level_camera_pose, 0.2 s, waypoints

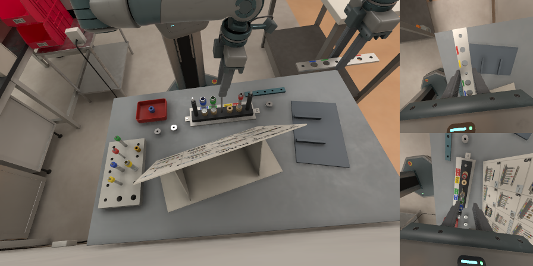R 23 460 404, -17 98 -1, 7 0 -100, 40. L 391 453 471, 0 100 1, 7 1 -100, 36. Camera 659, -9 88 46, 99 10 0
R506615351483598499507500400040 L598613368500600501507501400036

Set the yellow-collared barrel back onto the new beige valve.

R492615342485599499507500400040 L598613368500600501507501400000
